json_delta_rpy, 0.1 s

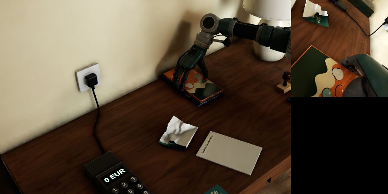R 622 -485 926, -4 3 -100, 73 68 0, 96, tips 15 -17 121, 21 104 124, 4 107 124, -12 104 122, -28 100 105. Camera 579 653 1758, 15 -77 -62, -99 -15 -6

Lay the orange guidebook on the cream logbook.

{"arm": {"position": {"x": -0.1, "y": 0.1, "z": 1.2}, "grip": 0.96}}
